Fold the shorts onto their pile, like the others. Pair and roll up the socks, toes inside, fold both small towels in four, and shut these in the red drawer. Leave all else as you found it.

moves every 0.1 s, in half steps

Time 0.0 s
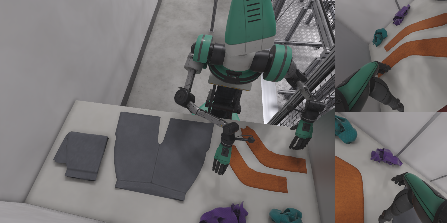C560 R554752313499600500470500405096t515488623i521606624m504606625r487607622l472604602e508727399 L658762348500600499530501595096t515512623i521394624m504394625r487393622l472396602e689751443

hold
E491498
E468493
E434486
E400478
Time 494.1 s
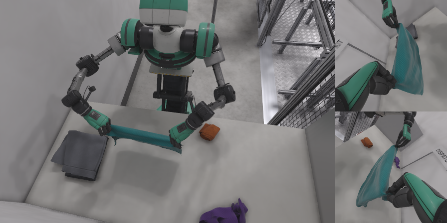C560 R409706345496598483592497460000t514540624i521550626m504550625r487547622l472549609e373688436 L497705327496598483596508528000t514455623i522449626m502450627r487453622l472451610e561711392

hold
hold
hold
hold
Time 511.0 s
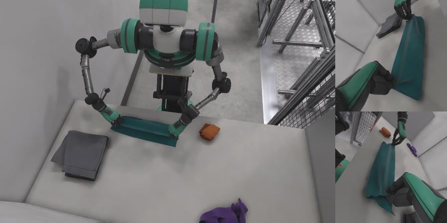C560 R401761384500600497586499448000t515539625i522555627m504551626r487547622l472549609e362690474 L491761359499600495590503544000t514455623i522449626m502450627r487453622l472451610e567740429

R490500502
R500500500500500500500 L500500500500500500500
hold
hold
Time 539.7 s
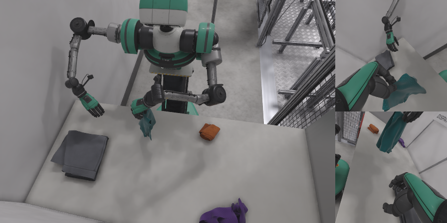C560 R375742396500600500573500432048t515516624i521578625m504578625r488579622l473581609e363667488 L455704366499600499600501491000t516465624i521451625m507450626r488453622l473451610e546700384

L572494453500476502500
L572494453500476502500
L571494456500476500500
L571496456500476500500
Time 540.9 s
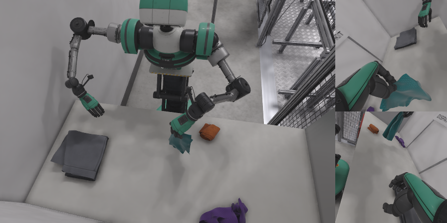C560 R375742396500600500573500432048t515516624i521578625m504578625r488579622l473581609e363667488 L499702338495600497591506542000t516465624i521451625m507450626r488452622l473451610e578701394

L574498459500476500500
L574500459498476500500
L574500459496476503500
L574502461496474503500
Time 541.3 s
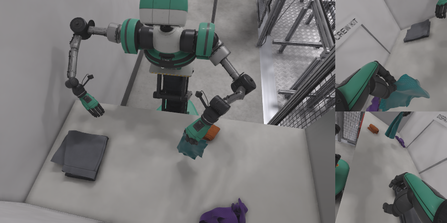C560 R375742396500600500573500432048t515516624i521578625m504578625r488579622l473581609e363667488 L514702329494600495582508556000t515465624i521451625m506450627r488452622l473451610e584700398

L574502463496474503500
L574504463494474503500e534490526
L574506461494474501500
L574506463494474501500
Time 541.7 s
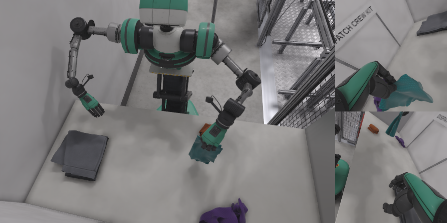C560 R375742396500600499573500432048t515516624i521578625m504578625r488579622l473581609e363666488 L530703321493599491570512571000t515465624i521451625m506450627r488452622l473451610e591698403

L574508463494474503500
L574510463494474503500
L574512463494476503500
L575512465494476501500
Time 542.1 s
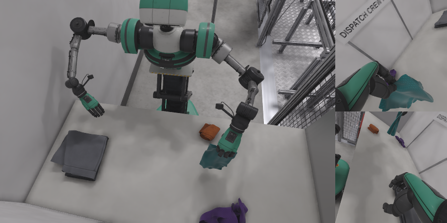C560 R375742396500600500573500432048t515516624i521578625m504578625r488579622l473581609e363666488 L545705313492599486556516581000t515465624i521451625m506450627r488452622l473451610e595698407

L575512465494474501500
L575512465494474503500
L573516465494474503500
L573516465494474503500
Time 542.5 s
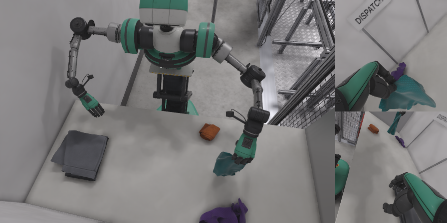C560 R375742396500600500573500432048t515516624i521578625m504578625r488579622l473581609e363666488 L560708305493598481540520590000t515465624i521451625m506450627r488452622l473451610e597698409

L573516467494474501500
L568514470496478501500
L558512474496480501500
L543510479496484501500
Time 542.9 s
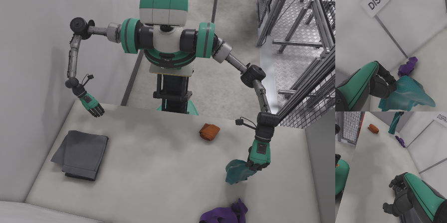C560 R375742396500600500573500432048t515516624i521578625m504578625r488579622l473581609e363666488 L573711299494597478526522594000t515465624i521451625m506450627r488452622l473451610e598698410

L530508488498490500500
L515502493498494500500
hold
hold
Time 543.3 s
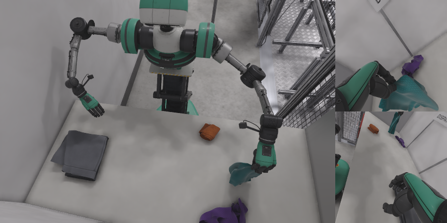C560 R375742396500600500573500432048t515516624i521578625m504578625r488579622l473581609e363666488 L578712296495597476519524595000t515465624i521451625m506450627r488452622l473451610e598698410

hold
hold
hold
hold
hold
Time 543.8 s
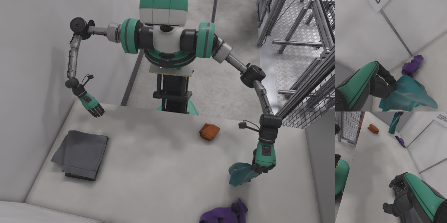C560 R375742396500600500573500432048t515516624i521578625m504578625r488579622l473581609e363666488 L578712296495597476519524595000t515465624i521451625m506450627r488452622l473451610e598698410

hold
hold
hold
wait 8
L501508504498500500500
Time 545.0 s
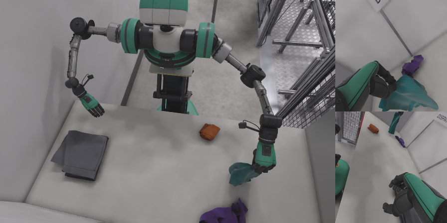C560 R375742396500600500573500432048t515516624i521578625m504578625r488579622l473581609e363666488 L578712296495597476519524595000t515465624i521451625m506450627r488452622l473451610e598698410

L502518508496500501500
L503530514494500501500
L503536518492500502500
L504540522492500502500
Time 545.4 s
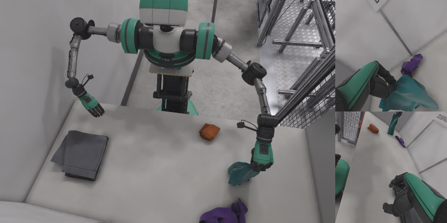C560 R375742396500600500573500432048t515516624i521578625m504578625r488579622l473581609e363666488 L579719299495596472519529594000t515465624i521451625m506450627r488452622l473451610e601699415

L505538526493500503500e529492543
L508534529493500503500
L508532533492500502500
L507528535492500502500
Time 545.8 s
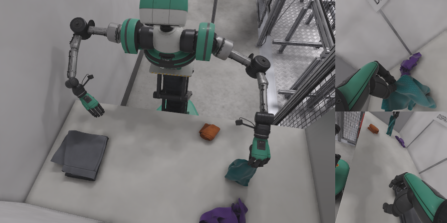C560 R375742396500600500573500432048t515516624i521578625m504578625r488579622l473581609e363667488 L580726305493594466518534592000t515465624i521451625m506450627r488452622l473451610e607697424

L507526537492500502500
L507524537492500502500e526452542
L505526538494502501500e518472539
L503528536494502501500e510506539
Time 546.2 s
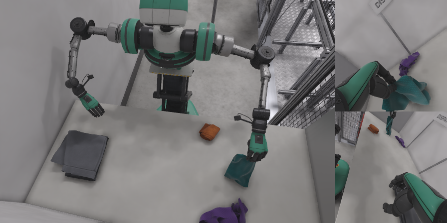C560 R375742396500600500573500432048t515516624i521578625m504578625r488579622l473581609e363667488 L582731313492592461519540590000t515465624i521451625m506450627r488452622l473451610e612689433

L505530538494500503500e501540545
L507532537494500503500e497550547
L509528537494500501500
L507532537494500501500
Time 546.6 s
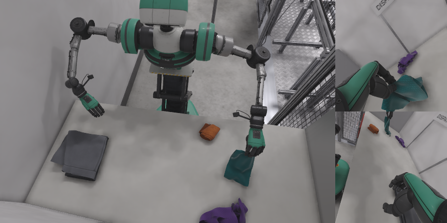C560 R375743396500600500573500432048t515516624i521578625m504578625r488579622l473581609e363667488 L583737320491590457518544588000t515465624i521451625m506450627r488452622l473451610e612698443

L507530535492500502500
L507530535494500501500
L507530535494500501500
L507528535494500501500
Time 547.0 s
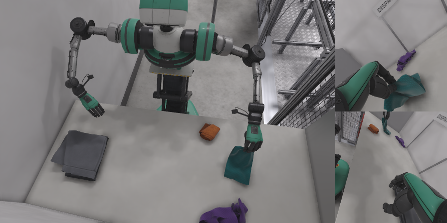C560 R375742396500600500573500432048t515516624i521578625m504578625r488579622l473581609e363667488 L585743327490587452517549586000t515465624i521451625m506450627r488452622l473451610e610705452

L507530537492500502500
L507528535492500502500
L507530535494500501500
L507528535494500501500
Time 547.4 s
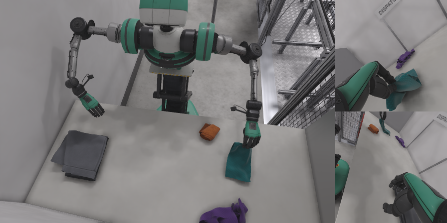C560 R375742396500600500573500432048t515516624i521578625m504578625r488579622l473581609e363667488 L586749334490585448517553583000t515465624i521451625m506450627r488452622l473451610e608707460

L505528538494500501500
L507528537494500501500
L507528537494500501500
L507528535494502501500
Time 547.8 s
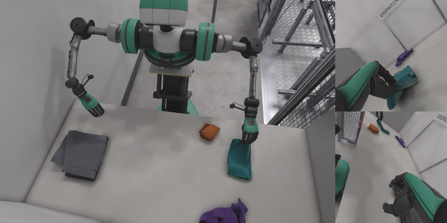C560 R375742396500600500573500432048t515516624i521578625m504578625r488579622l473581609e363667488 L588755342489582444516557581000t515465624i521451625m506450627r488452622l473451610e609703466

L507528535494502501500
L507528535494500501500
L507528537494500503500
L507526537494500503500e498494519
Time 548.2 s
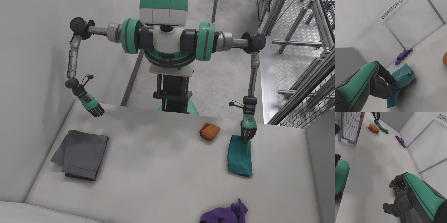C560 R375742396500600500573500432048t515516624i521578625m504578625r488579622l473581609e363667488 L589760349488580441516561578000t515465624i521451625m506450627r488452622l473451610e611696468

L507526537494500501500e492506524
L507524533494500501500e490512522
L504522530496500501500e491510518
L505516524e491508518
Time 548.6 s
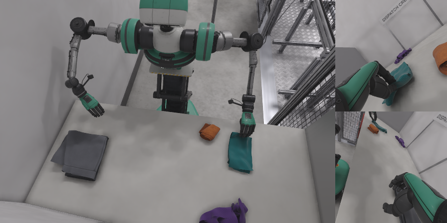C560 R375742396500600499573500432048t515516624i521578625m504578625r488579622l473581609e363666488 L590765356487577438515563576000t515465624i521451625m506450627r488452622l473451610e610698473

L503512518498500500500e492508514
L502506508
hold
hold
hold
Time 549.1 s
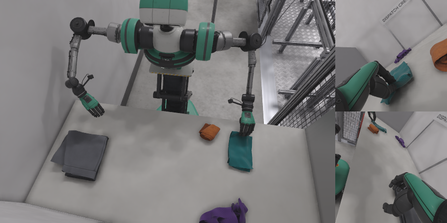C560 R375742396500600500573500432048t515516624i521578625m504578625r488579622l473581609e363666488 L591766357487577437515564575000t515465624i521451625m506450627r488452622l473451610e609699474

hold
L501502504
L501502506t504470487i498515493m499507495r499496500l498495500e495506507
L502502508t501492496i500495500m498491499r500490500l497486501e494508511
L502500508t500510500i500483500m499482498r500481501l499480500e494506511
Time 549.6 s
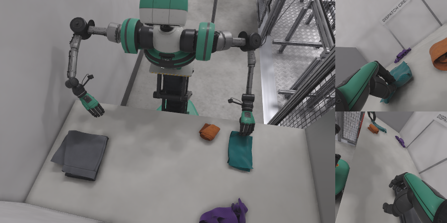C560 R375742396500600500573500432048t515516624i521578625m504578625r488579622l473581609e363666488 L591766358487577437515564575001t514463624i521449626m504447626r487448622l471446610e608699476

L502500510t501514501i500481500m500483499r500480501
L502494508t500517502i500482499m500487500r500488499
L502494510t500507501i500492500m500495500r500494499l501494499
L502494512i500498500
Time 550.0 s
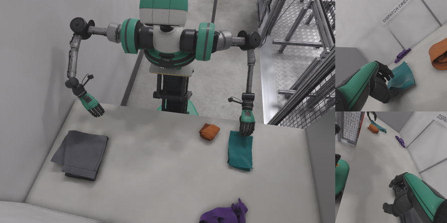C560 R375742396500600500573500432048t515516624i521578625m504578625r488579622l473581609e363667488 L591766360487577437515564575034t515478624i521428625m504429625r487430622l472430609e608699477

L503492514i500501500e495496515
L503490514e493498518
L503488516e492496522
L503488516e494494520
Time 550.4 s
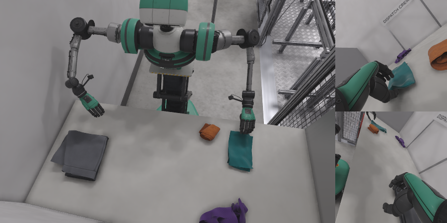C560 R375742396500600500573500432048t515516624i521578625m504578625r488579622l473581609e363667488 L592764363487577437515564575033t515477625i521429625m504429625r487429622l472427609e607698481

L502490510e496496511
hold
hold
hold
hold
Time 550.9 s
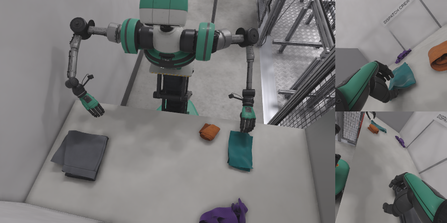C560 R375742396500600500573500432048t515516624i521578625m504578625r488579622l473581609e363667488 L592763364487577437515564575033t515477625i521429625m504429625r487429622l472427609e606697483

L501490506504500499500t500502500i500497500m500497500r500497500l500497500e491506514
L502478512506500499500t500506500i500493500m500493500r500493500l500493500e481508530
L503474514508500498500t500506500e478508535
L500474510510500498500e483506526
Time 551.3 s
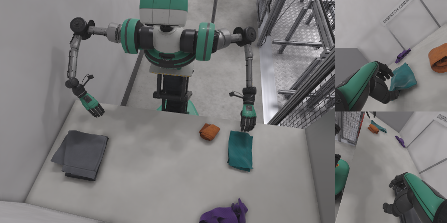C560 R375742396500600500573500432048t515516624i521578625m504578625r488579622l473581609e363667488 L592760366488579440516561577043t515482625i521424625m504424625r487423622l472421609e603698487

L501474506510500498500e486504521
L503474504510500498500e489502516
L501474504510500498500e489504514
L500474500512500500500e495500507
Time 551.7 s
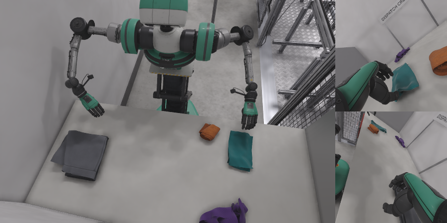C560 R375742396500600500573500432048t515516624i521578625m504578625r488579622l473581609e363667488 L593755368489583446517555581046t515483625i521423625m504423625r487422622l472420609e601699491

L499474494512500500500e498502502
L498474490514500497500e503502493
L498474490514500497500e507496493
L497470484518500497500e517488482
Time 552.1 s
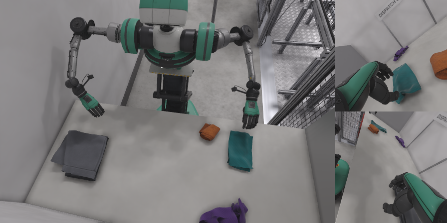C560 R375742396500600500573500432048t515516624i521578625m504578625r488579622l473581609e363666488 L592749366490588454518547586046t515483625i521423625m504422625r487422622l472420609e601699490

L493460473522500496500e522498465
L490456461524498495500e521516453
L490460459522498496500e512540445
L490466459520498496500e492578436
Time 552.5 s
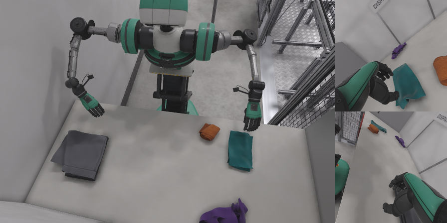C560 R375743396500600500573500432048t515516624i521578625m504578625r488579622l473581609e363667488 L591742360493594468519533593046t515483625i521423625m504422625r487422622l472420609e605702482

L490472459516500497500e473600426
L490476459514500497500e468594419
L490482467512500498500e476564429
L491488475507500497500e484538448
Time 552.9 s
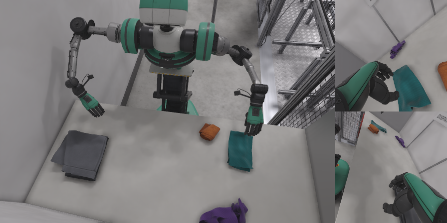C560 R375742396500600500573500432048t515516624i521578625m504578625r488579622l473581609e363666488 L589737353495597478519523596046t515483625i521423625m504422625r487422622l472420609e600719466

L495494487e493518473
Le496506491
hold
hold
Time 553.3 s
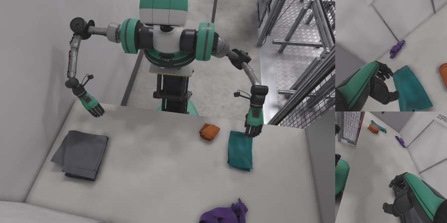C560 R375742396500600499573500432048t515516624i521578625m504578625r488579622l473581609e363666488 L588736351496598479519521596046t515483625i521423625m504422625r487422622l472420609e598722463

hold
L495498497498502502500
L484492491494508503500
L468484482489514506500
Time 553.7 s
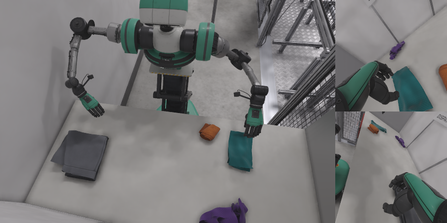C560 R375742396500600500573500432048t515516624i521578625m504578625r488579622l473581609e363666488 L587735350495597478521523595046t515483625i521423625m504422625r487422622l472420609e598722463

L451474471481522508500e501502485
L437464461472528512500e502502481
L426450457464530515500e502502477
L417436453457532519500e499506474
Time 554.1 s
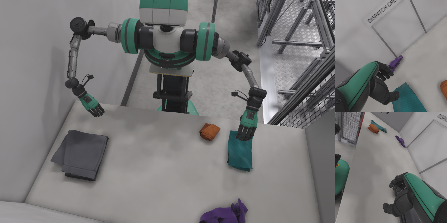C560 R375743396500600500573500432048t515516624i521578625m504578625r488579622l473581609e363667488 L574728343482591463535541584046t515483625i521423625m504422625r487422622l472420609e599722459

L413420452451530522500e498504468
L417406451446526525500e497504464
L425396451442518528500e497504462
L440390453443508532500e496502460
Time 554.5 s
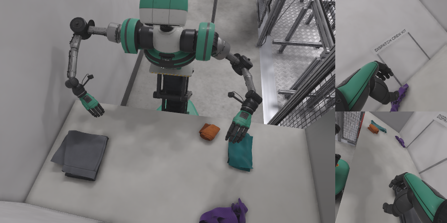C560 R375742396500600500573500432048t515516624i521578625m504578625r488579622l473581609e363666488 L556709332460568438539573555046t515483625i521422625m504422625r487422622l472420609e599723451

L458390451445498533500e496500458
L478396449452486534500e495500456
L497412445464476534500e495500454
L515434440476468531500e495496454
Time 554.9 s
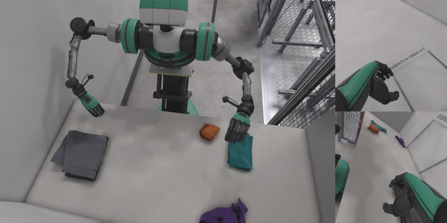C560 R375743396500600500573500432048t515516624i521578625m504578625r488579622l473581609e363667488 L550686321454534418517594530046t515483625i521422625m504422625r487422622l472420609e599722442

L528460435489462527500
L534490436506458519500e496490458
L535516440519458513500e499488462
L530542445530460506500e499486464
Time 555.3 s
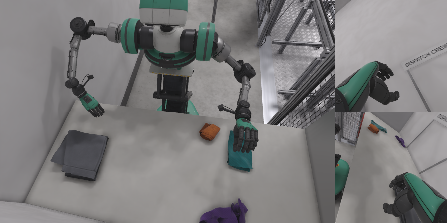C560 R375742396500600500573500432048t515516624i521578625m504578625r488579622l473581609e363667488 L556682309470528409496595530046t515483625i521422625m504422625r487422622l472420609e598719434

L524562455539466501500e497484466
L518576466546472495500e500482469
L510582478549478490500e501482471
L504582491550486486500e501484475
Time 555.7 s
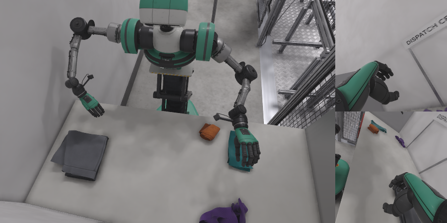C560 R375742396500600500573500432048t515516624i521578625m504578625r488579622l473581609e363667488 L562698300492557418487581557046t515483625i521422625m504422625r487422622l472420609e598716427

L498576502546492487500e502484479
L496568509542496488500e503486483
L494558511537500489500e501488485
L494544513531502490500e500490490
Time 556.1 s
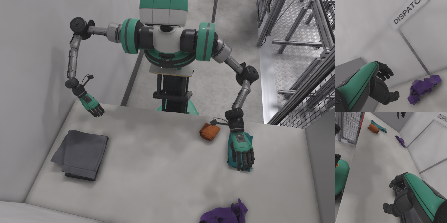C560 R375742396500600500573500432048t515516624i521578625m504578625r488579622l473581609e363667488 L561714301501579439491561579046t515483625i521422625m504422625r487422622l472420609e598714423

L496530511521502492500
L497516507511502496500
hold
hold
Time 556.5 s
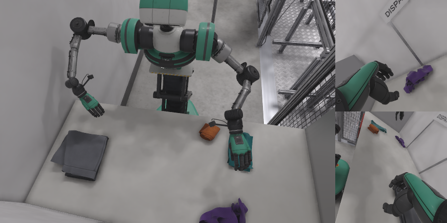C560 R375742396500600500573500432048t515516624i521578625m504578625r488579622l473581609e363666488 L561719303503585447495553584046t515483625i521422625m504422625r487422622l472420609e598712422

hold
R500504500 L500504500e496512499
R500516500e500518498 L500518500502500500500e487536498
R500534500502500500500e500532498 L498538500e481562498
R500550500e499542494 L498552498e480576500
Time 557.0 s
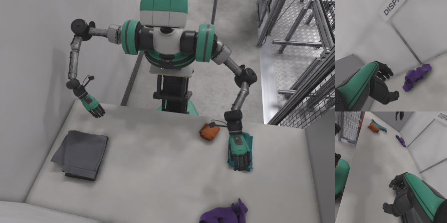C560 R375746396500600500573500432048t515516624i521578625m504578625r488579622l473581609e363670488 L561722303503585448495553585046t515483625i521422625m504422625r487422622l472420609e596719422

R500558498e499544494 L500560498e478580502
R500548498e499538496 L500550500e482570500
R500540500e502534498 L500540500e487562498
R500538502e502534500 L500536502e487562496
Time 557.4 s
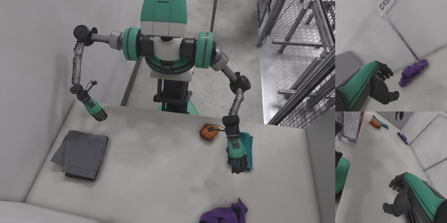C560 R375757396500600500573500432048t515516624i521578625m504578625r488579622l473581609e363678487 L561734303504585448495553585046t515483625i521422625m504422625r487422622l472420609e592734422

R500538502e502534500 L500536502e485566495
R500526500e505530503 L500524500e484562493
R500510500498500500500e503518506 L500508500e484542493
R500498500 L500496500498500500500
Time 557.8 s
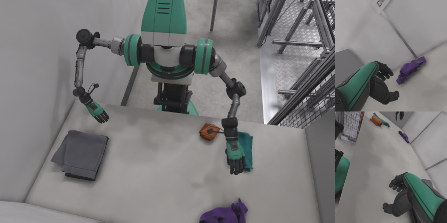C560 R375763396500600500573500432048t515516624i521578625m504578625r488579622l473581609e363684487 L561739303503585448495552585046t515483625i521422625m504422625r487422622l472420609e589746421

hold
hold
hold
L498506488t500495500i500502500m500502500r500503500l500504500
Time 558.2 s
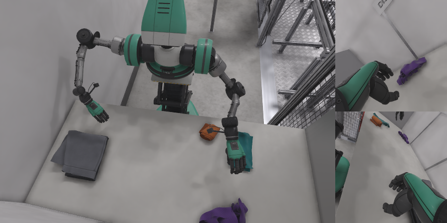C560 R375762396500600499573500432048t515516624i521578625m504578625r488579622l473581609e363684487 L561738304503585447495553584046t515483625i521422625m504422625r487422622l472420609e589746421

L497510476498498500500t500493500i500504500m500505500r500506500l500506500
L495514464494496499500i500504500l501506500
L493518454491496498500i500504500m500505500r500505499
L492520451491496498500i500500501m500499500
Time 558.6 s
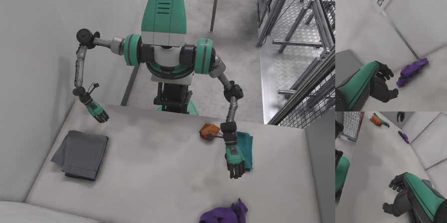C560 R375762396500600499573500432048t515516624i521578625m504578625r488579622l473581609e363684487 L560741296505583444493556583035t515477625i521427625m504428625r487428622l473426609e584747417

L494520448490496500500t500492498i500503500m500501500r500501500l500501500
L494518448490496500500t500500499i500502500m500502500
L492518449490496500500t500502500i500503500
L492518449491496498500i500501500
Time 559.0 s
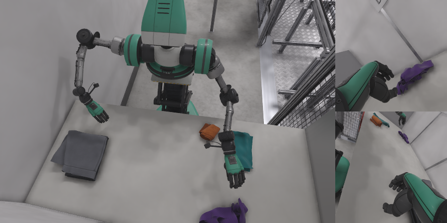C560 R375762396500600499573500432048t515516624i521578625m504578625r488579622l473581609e363684487 L558745285507579439491561579031t515475624i521429625m504429625r487429622l473427609e577749411

L492520451491496498500
L493518454492496500500
L494516460492496500500
L496510470494496499500
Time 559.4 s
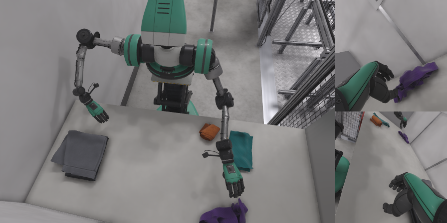C560 R375762396500600499573500432048t515516624i521578625m504578625r488579622l473581609e363684487 L557748276509576436490565576032t515477624i521430625m504430625r487429622l473427609e569749405

L498508480
L498504490
L499502496498500500500
L500500500
